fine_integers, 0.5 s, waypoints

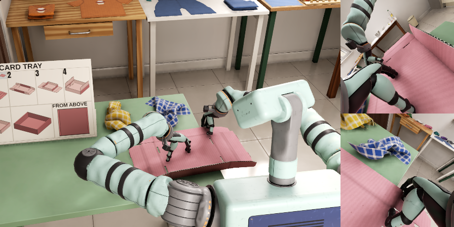R 690 27 -5, -29 23 -93, 96 9 -27, 30, tips 12 10 91, 13 69 91, 5 37 63. L 551 163 14, 2 -2 -100, -43 90 -2, 78, tips 13 6 105, 17 -84 105, 3 -85 105. Base. Camera -542 397 972, 81 -15 -57, -16 -99 3
69034,2731,-458,-18964,-20109,415,2974,1243,1048,9054,1284,6877,9103,514,3687,6270,55109,16334,1353,-6848,30519,-314,7773,1261,588,10458,1743,-8424,10510,348,-8466,10506,0,0,0

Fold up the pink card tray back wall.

68294,3054,1195,-18934,-20074,473,2895,1254,1015,9032,1272,6819,9088,516,3676,6268,55035,16424,91,-6815,30675,-20,6296,1279,8,10455,1748,-8422,10512,471,-8112,10662,14,-10,-5
